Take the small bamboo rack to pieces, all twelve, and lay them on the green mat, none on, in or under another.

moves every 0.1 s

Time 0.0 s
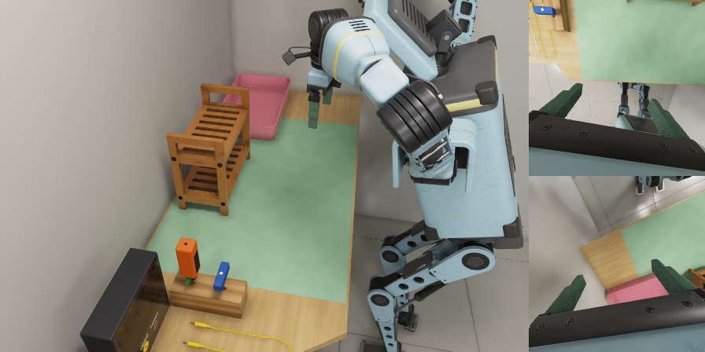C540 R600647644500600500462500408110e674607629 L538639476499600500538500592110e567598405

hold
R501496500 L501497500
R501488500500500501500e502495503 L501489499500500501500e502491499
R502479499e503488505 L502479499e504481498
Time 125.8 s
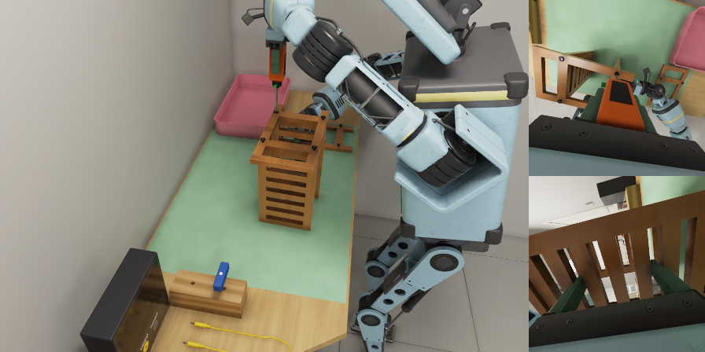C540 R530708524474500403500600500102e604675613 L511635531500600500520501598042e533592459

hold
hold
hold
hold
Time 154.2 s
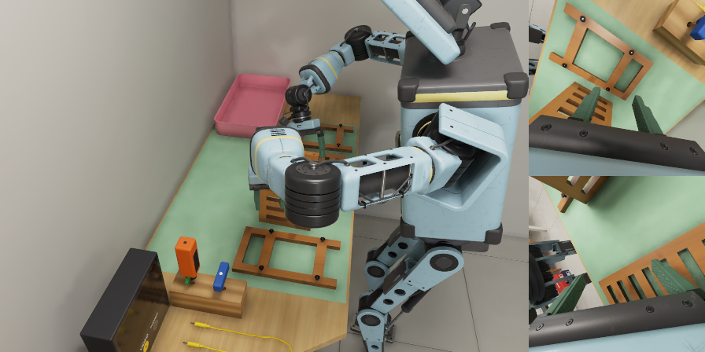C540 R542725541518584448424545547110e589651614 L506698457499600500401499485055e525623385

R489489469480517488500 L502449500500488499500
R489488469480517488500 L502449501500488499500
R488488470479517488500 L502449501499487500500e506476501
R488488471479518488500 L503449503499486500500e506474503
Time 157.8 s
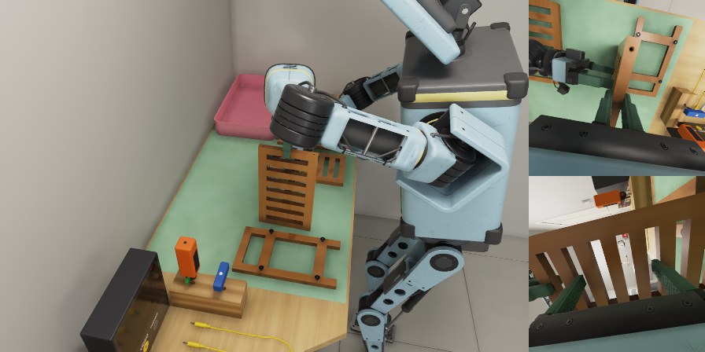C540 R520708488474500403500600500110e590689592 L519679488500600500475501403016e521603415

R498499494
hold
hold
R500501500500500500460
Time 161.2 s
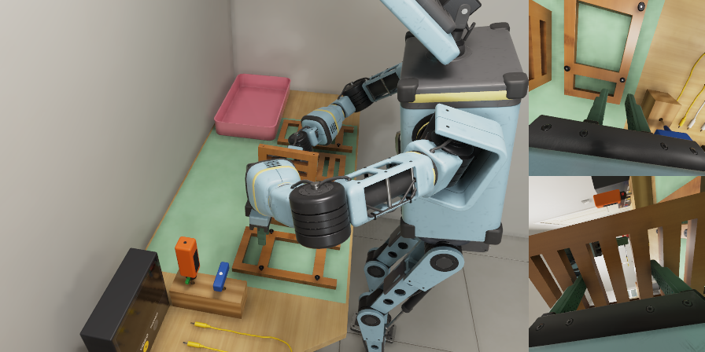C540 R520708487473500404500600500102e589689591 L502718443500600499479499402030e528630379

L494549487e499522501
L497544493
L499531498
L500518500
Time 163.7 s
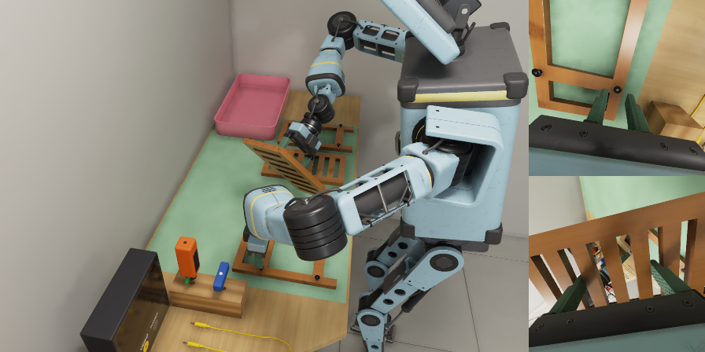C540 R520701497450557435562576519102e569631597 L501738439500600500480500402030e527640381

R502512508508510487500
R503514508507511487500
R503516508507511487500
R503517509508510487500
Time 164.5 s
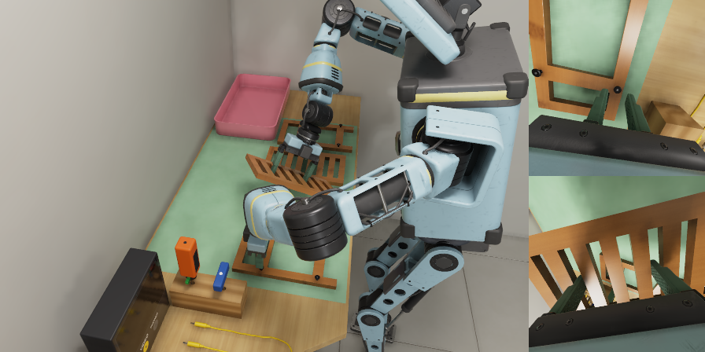C540 R523715504462586465589544509102e559614575 L501738439500600500480500402030e527640381

R505524508507510487500e492515488
R505525507507510487500e493522493
R505525506508510487500e493530495
R505527505508511486500e494537497
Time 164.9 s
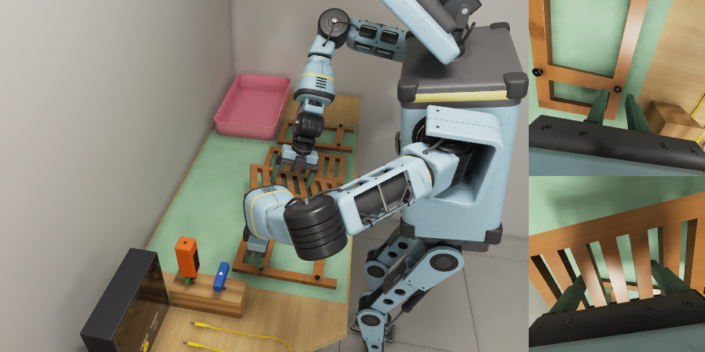C540 R524726507475595481597525499102e556624571 L500737439500600500480500402030e527640381

R504527504507511487500e495537494
R503526504507510487500e497537491
R504525503507509488500e497535490
R504521502505507491500
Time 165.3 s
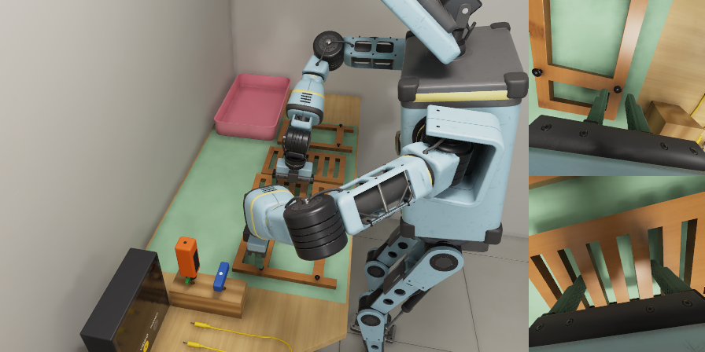C540 R526740509495600497599504484102e554640568 L500738439500600500480500402030e527640381

R502518500503504495500
R500515500
R501515500
R500514500
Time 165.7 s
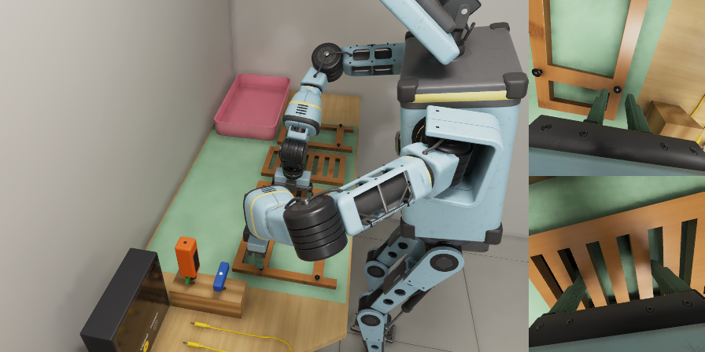C540 R527747509500600500598500480102e554647565 L500738439500600500480500402030e527640381

R500509501
R500503500
hold
hold
hold
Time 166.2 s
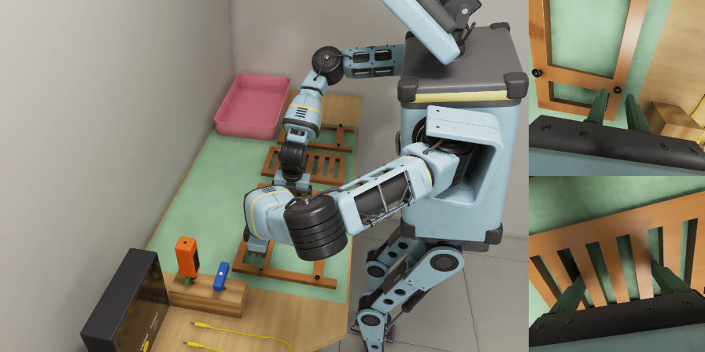C540 R527750509500600500598500480102e554649564 L501738439500600500480500402030e527640381

R500498500
hold
hold
hold
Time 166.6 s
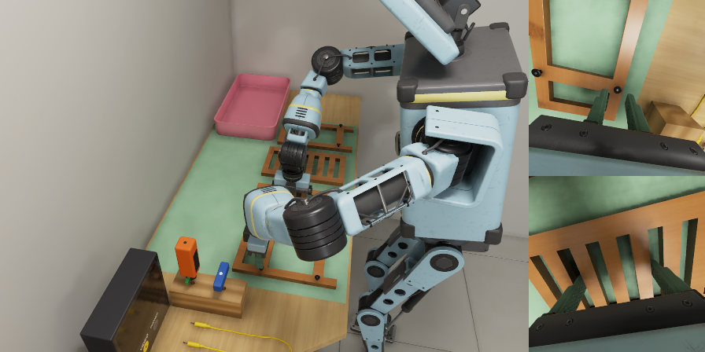C540 R527750509500600500598500480102e554648564 L501738439500600500480500402030e527640381

R499500500500500500510
hold
hold
hold
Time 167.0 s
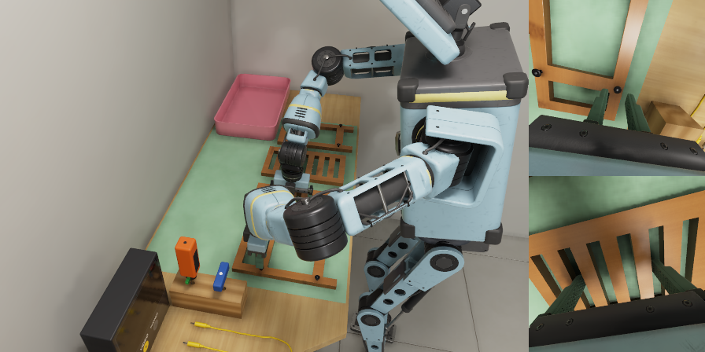C540 R526750509500600500598500480110e554649564 L501738439500600500480500402030e527640381

R501498500
R501492501501501500500
R500481501
R500465500500499500500
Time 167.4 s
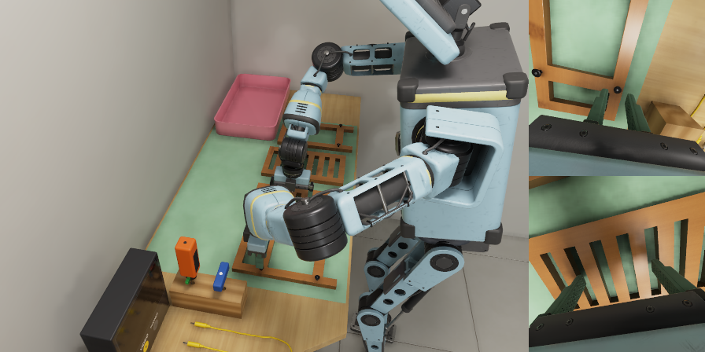C540 R527746509500600501598500480110e554646565 L501738439500600500480500402030e527640381

R501458506500498500500e501469514
R504465522500496500500e506470524
R506479537500494500460e511479534
R508492547500494499460e516487539
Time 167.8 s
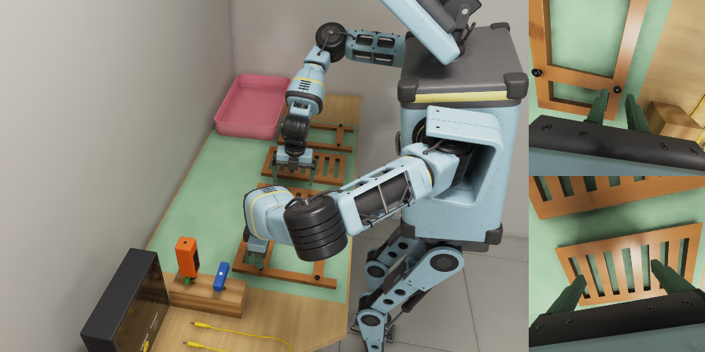C540 R528732518500600500599501485108e557634576 L501738439500600500480500402030e527640381

R509499552500495499460e519492540
R509501553500494500460e523497543
R509502553500494500460e527506544
R509502553500494499465
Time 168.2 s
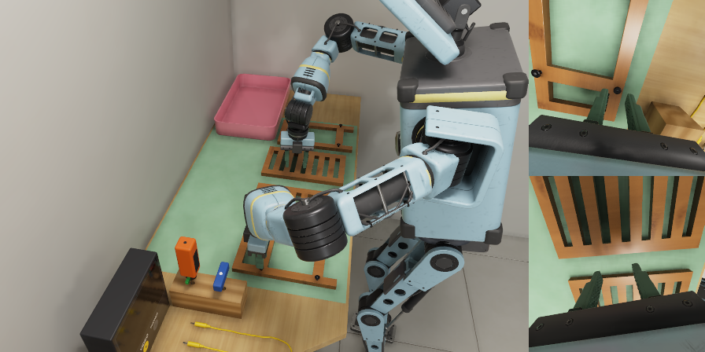C540 R532732543500600500600500495043e566633594 L501738439500600500480500402030e527640381

R508500553500494500500e533507540
R509502553500494500500e535507537
R509502553500495500500
R508500553500494500500
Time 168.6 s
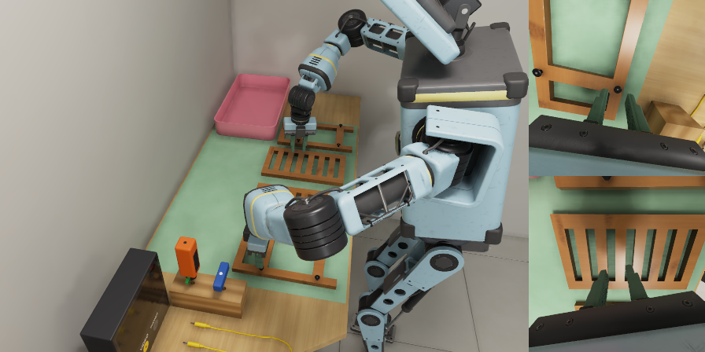C540 R536732566500600500600500504030e581635610 L500737439500600500480500402030e527640381

R509502553500494500500e535507526
R509502553500494500500
R509502554501494500500
R508500553501494500500
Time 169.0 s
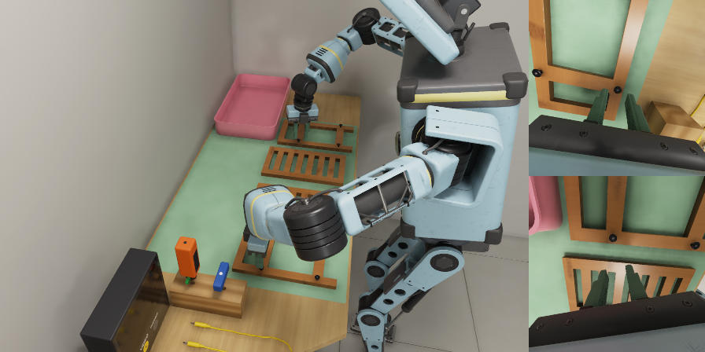C540 R539733590500600500599500513030e596637620 L501737439500600500480500402030e527640381

R509501553500494500500
R509501552500493500500e523500510
R508501552500493500500e519499507
R508501553500494500500e517501506
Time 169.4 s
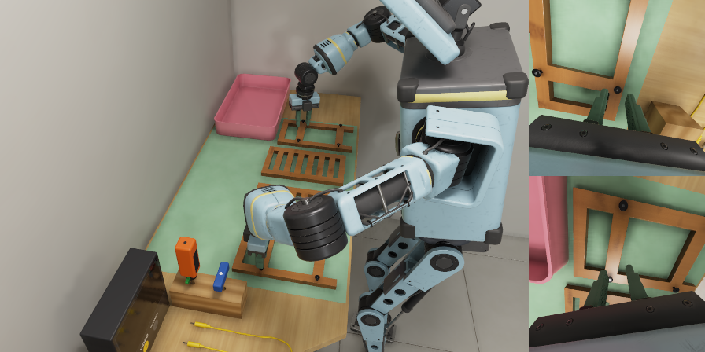C540 R543733613500600500597500523030e606637625 L501737439500600500480500402030e527640381

R509502553500494500500e515503505
R509503551500493500500e512505504
R506503543501494500500e507505502
R504509526501497500500e500506499
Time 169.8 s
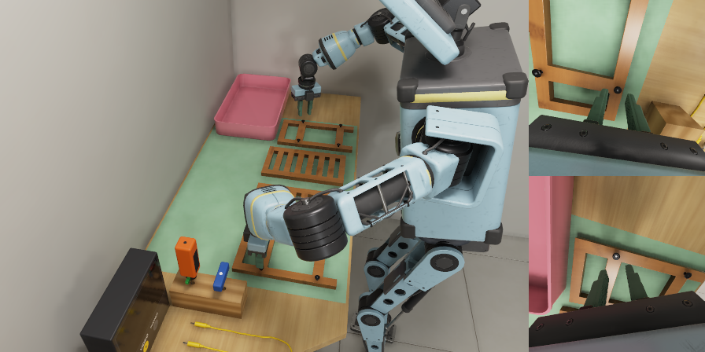C540 R546735633501600500595500531030e611639626 L501738439500600500480500402030e527640381

R501512511
hold
R501504499
hold
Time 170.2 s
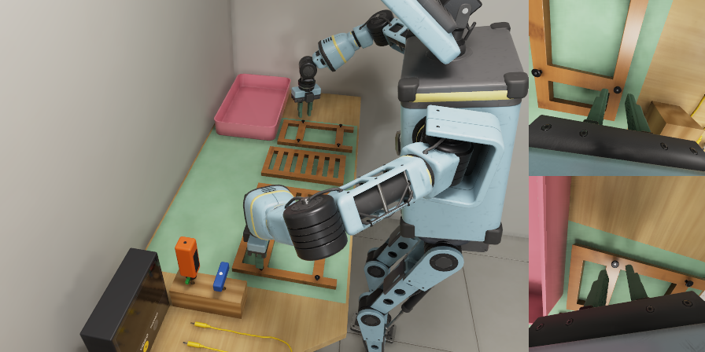C540 R546738634500600500595500531030e610641626 L501738439500600500480500402030e527640381

hold
R498504502 L500504500
R497509503500499500500 L499509499
R497514503 L499514499
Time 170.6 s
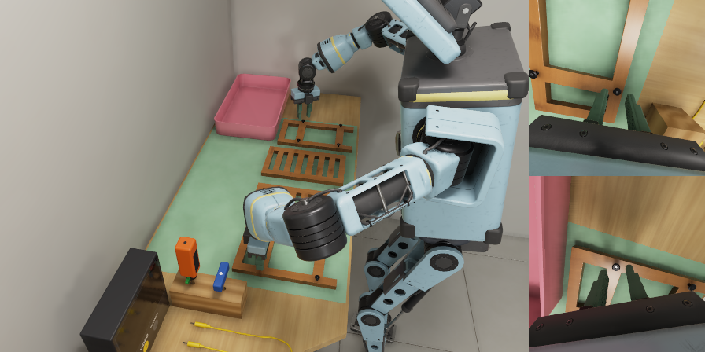C540 R546740635500600500595500532030e609642625 L501739439500600500480500402030e526641382

R497515503 L499515499
R498514502500500501500 L500513500
R499511501 L500509500
L500505500
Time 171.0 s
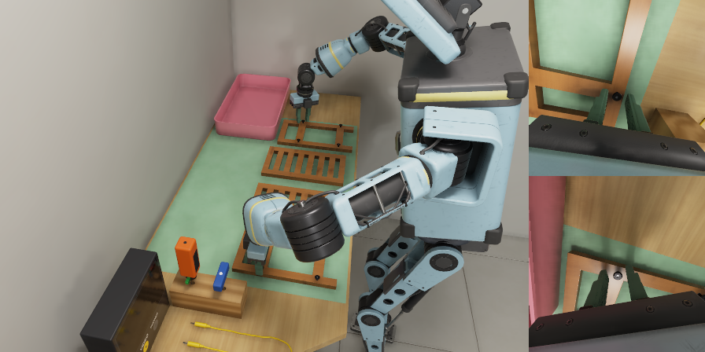C540 R545746635500600500595500532030e607645624 L500745438500600500480500402030e526644383

hold
R500500500
R500500500500500500478 L500500500500500500477
hold
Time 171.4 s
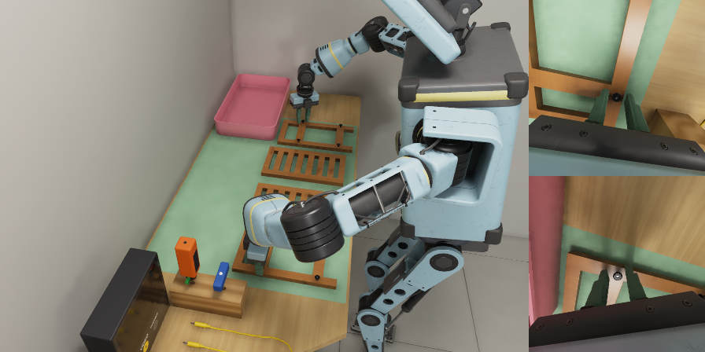C540 R545746635500600500595500532020e607646624 L500745438500600500480500402021e526644383

R500500500
hold
R500500500 L500499500
R500496500 L500496500
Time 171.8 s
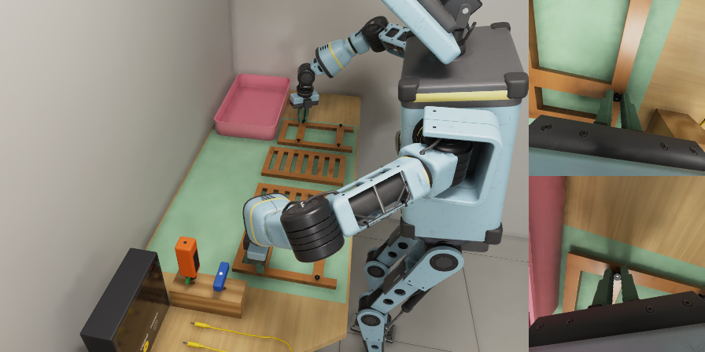C540 R545746635500600500595500532014e607646624 L500745438500600500480500402014e526644383

R500491500 L500491500
R500484500 L500485500
R501481500 L500481500
R501483500 L500483500
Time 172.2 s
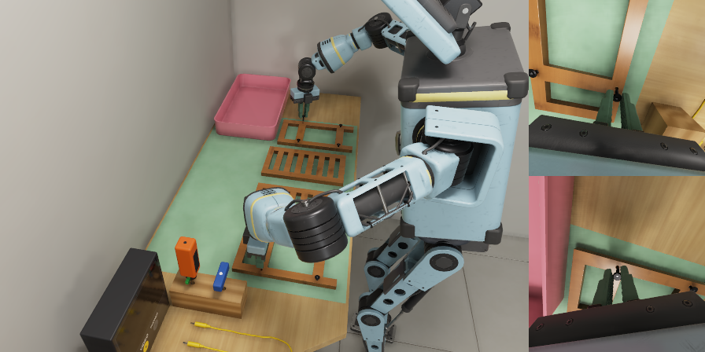C540 R545739635499600500595501532014e609643625 L500738439500600500480500402014e527641381

R500488499e502491502 L500488500
R499494500 L500494499
hold
R500500500
hold
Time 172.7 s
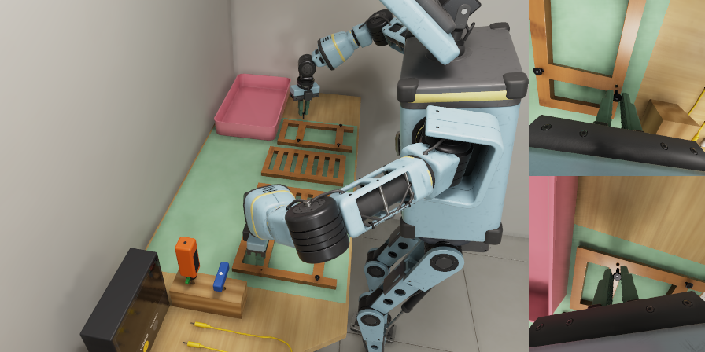C540 R545737635500600500595500532014e610640626 L500736438500600500480500402014e527640380

hold
hold
R497500493501498501500 L497500503500499502500
R492499485503495503500 L493500506499497505500
R485499472506492506500 L488499511499493510500e494498510
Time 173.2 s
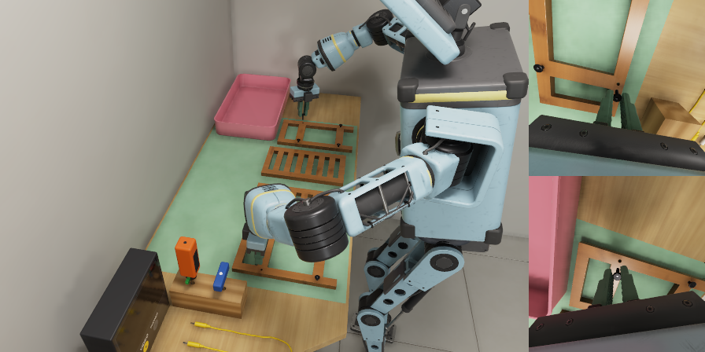C540 R543737632498600502594502535014e610640626 L499736440497600499482499402014e527640381

R480499461508489508500e497501499 L482498515499490514500e492498514
R476498454509486510500 L478498518498489517500
R476499453509486510500 L476499520497487519500
R474498453509486510500 L474499521498486520500
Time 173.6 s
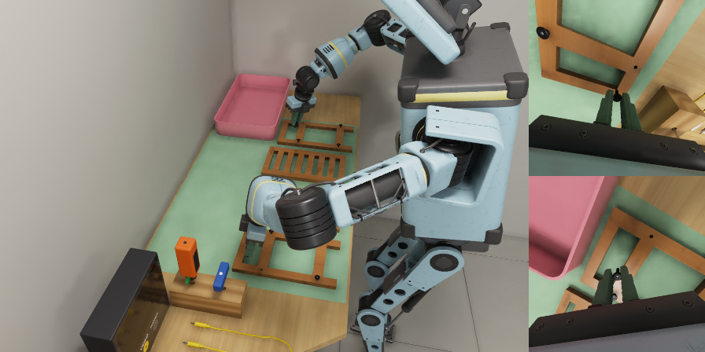C540 R534736614483598513585508553014e606640624 L490735447474596493500493400014e522641389

R473498453510485510500 L474501521498487520500
R469499456510485511500 L474504521498487520500
R464501459510485511500e467507483 L475506521498486521500e489517539
R459503463510485511500 L475509521498486520500e491519542
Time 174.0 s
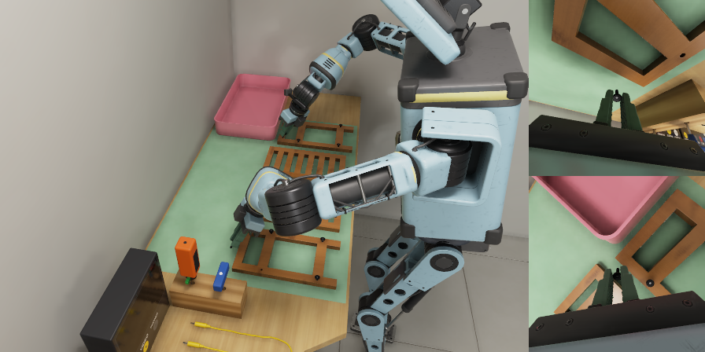C540 R521736594464591521569511571014e594643619 L479737456449584482522493403014e517648403

R455504467510484511500 L476510520498487520500e495522543
R452505472510485511500 L479509518499488518500
R450506475510485511500 L483508515499490515500
R448507478510485511500 L489511510499494510500
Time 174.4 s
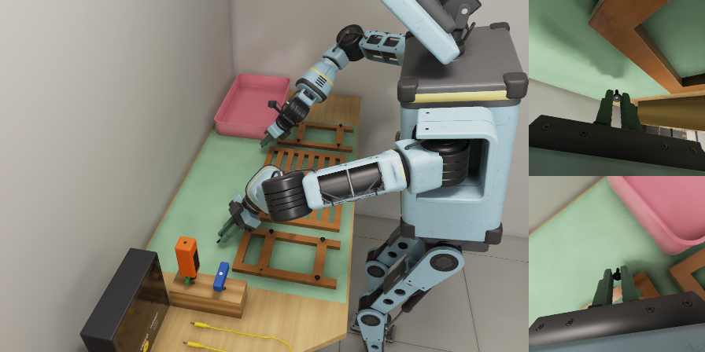C540 R500738581445580523549509587014e580649608 L469741463433568469540499409014e516657420

R448507480510485511500 L494513505499497506500
R451507481510486510500 L497513502
R456507482509488509500 L500512500500499500500
R468509488506491507500 L500507500
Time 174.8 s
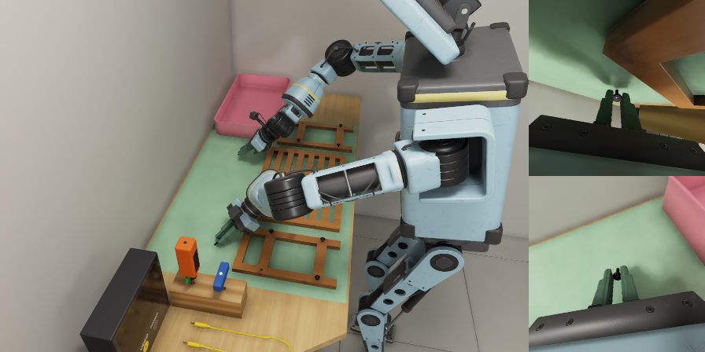C540 R479741572430568520529502596014e570657594 L468746464431564466543500410014e518662425

R481512494504495504500
R492514499502498502500
R498513500
R500508502
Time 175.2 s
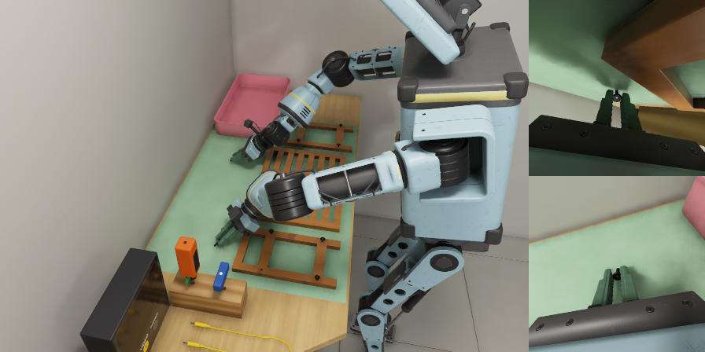C540 R474747570426564519524500597014e568663588 L468747464431564466544500410014e518663425

R500502501500500500510 L500501500500500500510
L500501500500500500500
hold
hold
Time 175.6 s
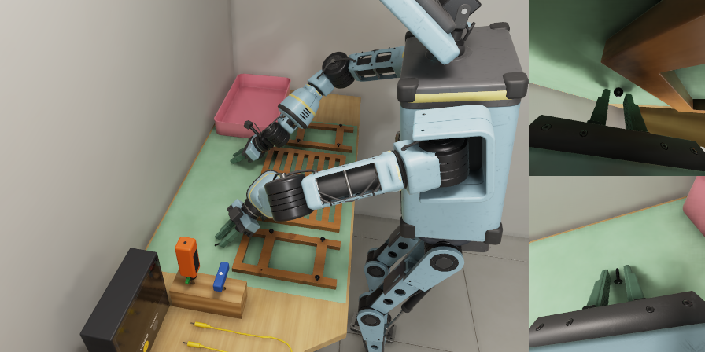C540 R474748570426564519524500597024e568663588 L468747465431564466544500410024e518663426

hold
hold
hold
hold
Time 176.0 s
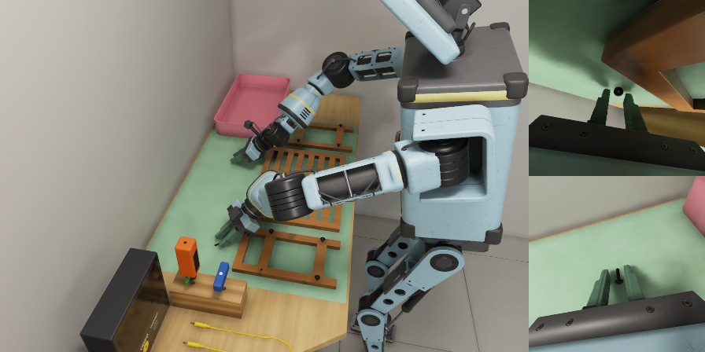C540 R474747570426564519524500597024e568663588 L468747465431564466544500410024e518663426

hold
hold
hold
hold
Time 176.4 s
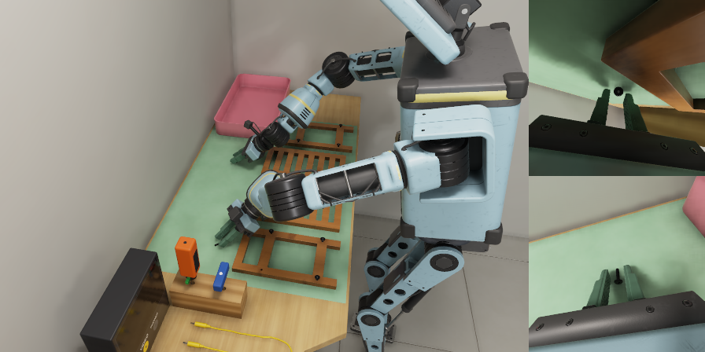C540 R474747570426564519524500597024e568663588 L468747465431564466544500410024e518663426

hold
hold
hold
hold
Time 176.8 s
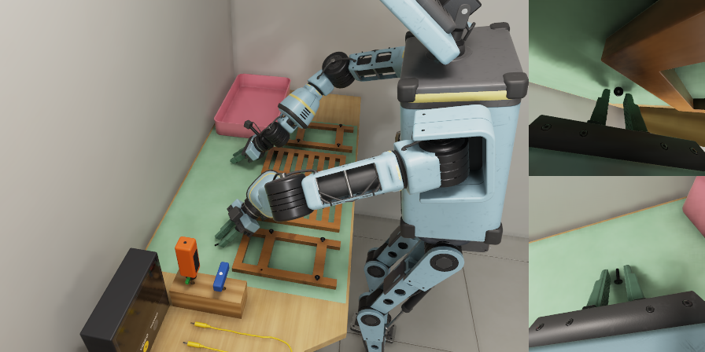C540 R474747570426564519524500597024e568663588 L468747465431564466544500410024e518663426

hold
hold
R502492499 L502493501
R507484500499501500506 L506485500501500500506
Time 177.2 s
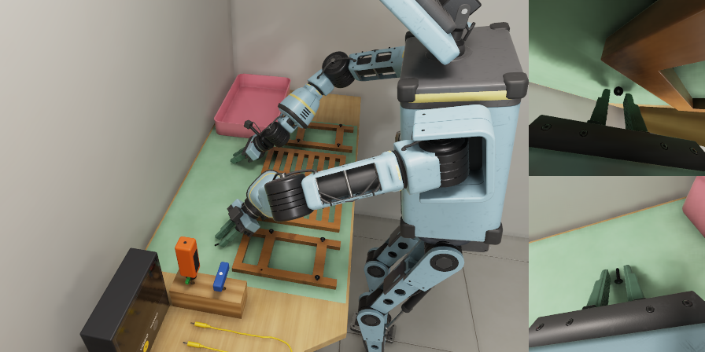C540 R475747570426564519524500597024e568663589 L468747465431564466544500410024e518662425

R520479508497504498500 L516479495503498497500
R534481515495507495500e514474530 L528479488505496493500e496481474
R543487522493510493500 L538484482507495489500e499482466
R548494526492512491500 L545491476509493486500e503487459
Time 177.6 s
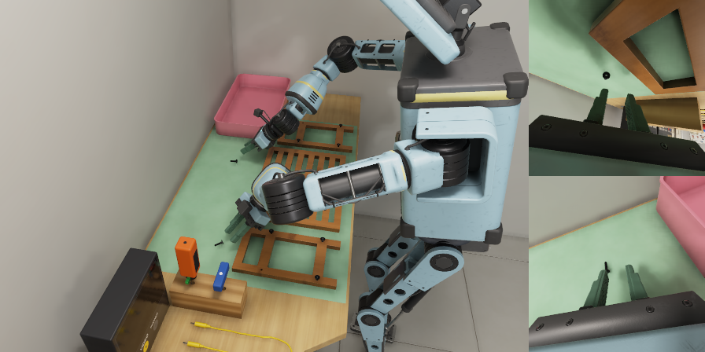C540 R487738576432570521534505594030e574653601 L479738461438572469547502412030e517655415

R551498528492512490500 L548495473510492485500e507491456
R551497528492512490500 L548495474510492486500e510492456
R551496528491513491500 L548496474510492486500e513494456
R551497528491513491500 L548497474510492485500e516495456
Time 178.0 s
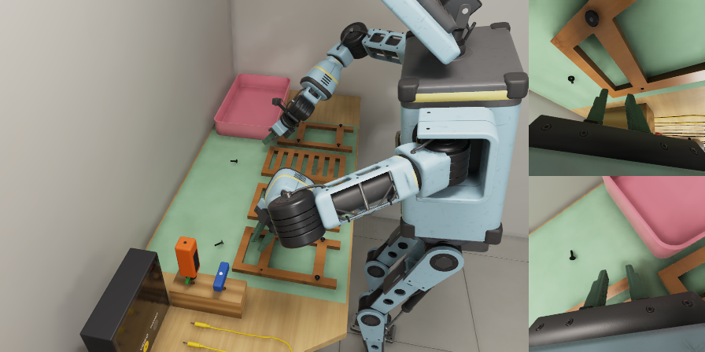C540 R509737588446581523551510585030e588646614 L500735450458587476558505419030e521652396

R552498528491513490500 L549499474510492485500e520495456
R551498527492513491500 L549500475511493485500e524495456
R551500527492513491500 L549501475511493485500e527495457
R552501527491512490500e545496518 L549502475510492485500
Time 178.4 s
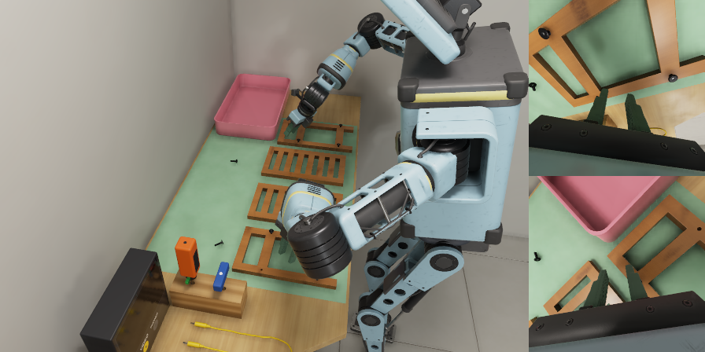C540 R531736600462590521568512572030e604642623 L521735439480597487567504426030e531650377

R551499527491512490500e549499515 L546501477510492486500
R551501527492513491500 L542502479509494487500
R551501526492513491500 L529505486506496491500
R551502526491512490500 L515509493503498495500
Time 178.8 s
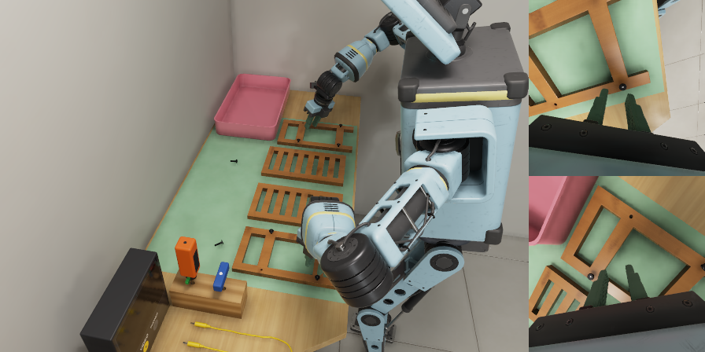C540 R550736610476596516580510559030e625641629 L537736431497600499574501433030e544648363

R550502526491512491500 L504507498501499498500
R550502526492513491500
R549501525492513491500 L500500500
R545501523492511492500
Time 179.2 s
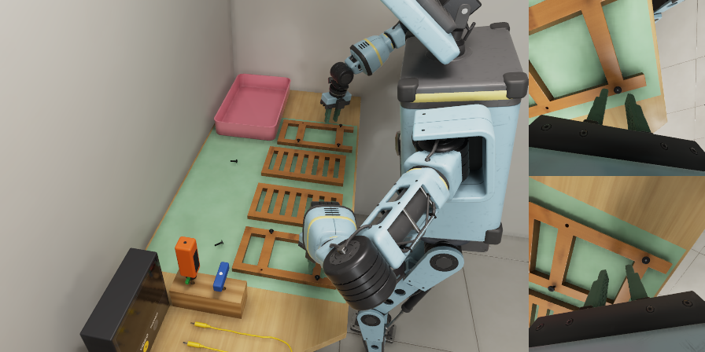C540 R575736623494600505592504539030e643640629 L539738430500600500575500434030e544648362

R532505516494508494500
R517509509497504496500
R506507503
R502503501
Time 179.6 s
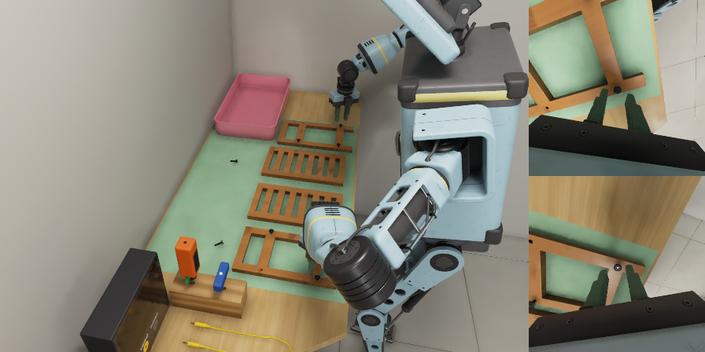C540 R584739627500600499595500532030e648640629 L539738430500600500575500434030e544648362

hold
R500500500500501500500
hold
hold
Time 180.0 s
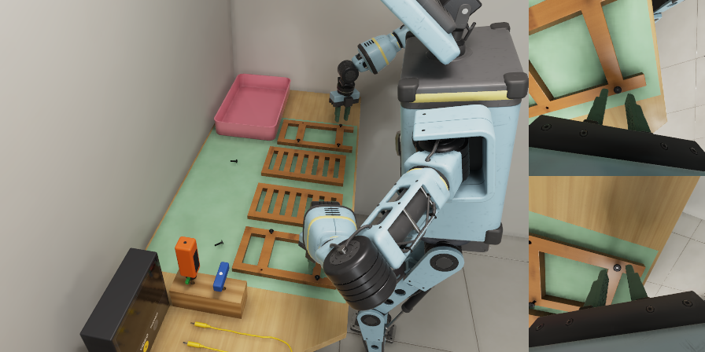C540 R584739627500600499595500531030e648640629 L539738430499600500575500434030e544648362

R499504500 L500505499
R499508500 L501509499
R500512500501499500500 L501513499500500499500
R500513500 L501514500
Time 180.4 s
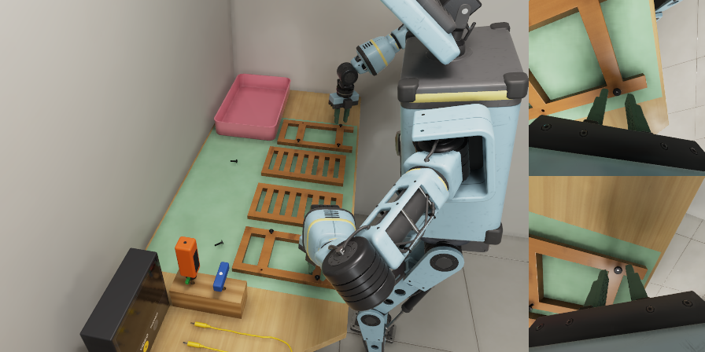C540 R584742627500600500595500532030e646640629 L539742430500600500575500434030e544650363

R500513500 L501513500
R500509500 L500510500
R500505500
hold
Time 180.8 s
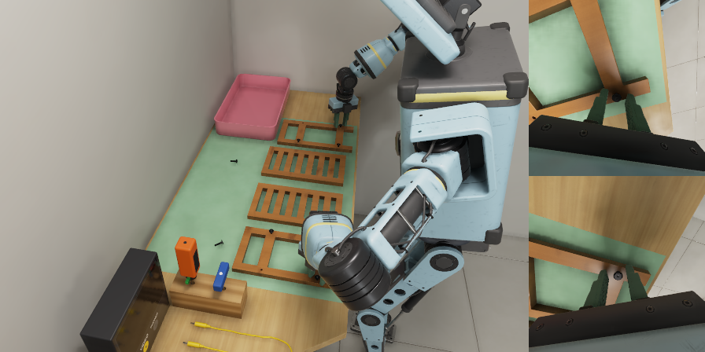C540 R584746627500600500595500532030e643641629 L540746430500600500575500434030e543652364

L500500500
R500500500500500500477 L500500500500500500477
hold
hold
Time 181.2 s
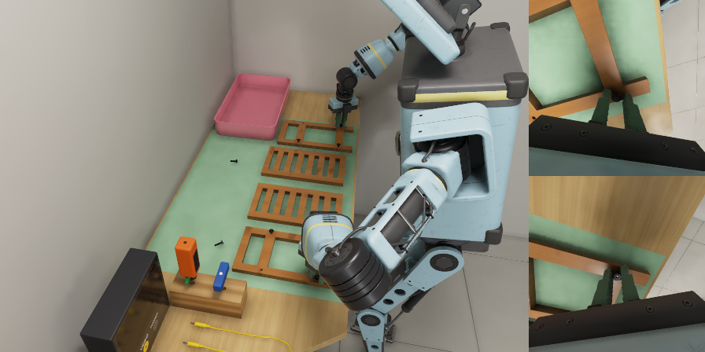C540 R584746627500600500595500532014e643641629 L540746430500600500575500434015e543652364

hold
R500499500 L500499500
R500495500 L500496500
R500490500 L500491500
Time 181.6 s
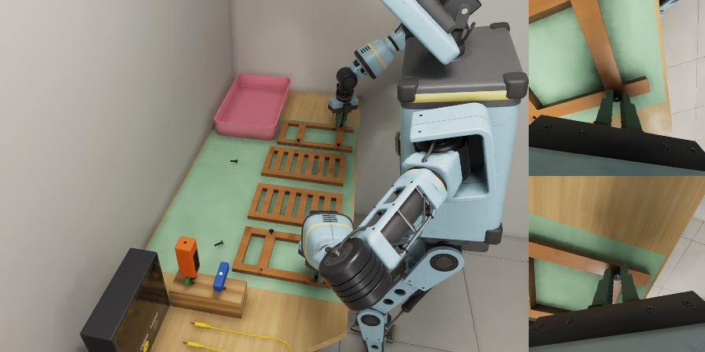C540 R584746627500600500595500532014e644641629 L540745430500600500575500433014e543651364

R500484500 L500485499
R500482499 L500481499
R500483500 L500483500
R500488500 L500488500
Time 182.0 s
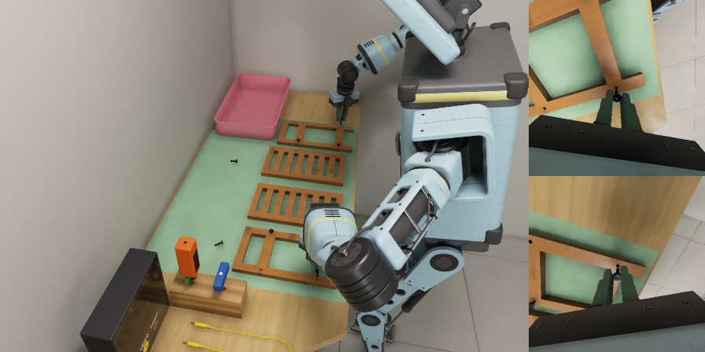C540 R584739627500600500595500532014e648640628 L540739430500600500575500434014e545649362

R500494500
hold
L500500500
hold
R499500500 L499500501
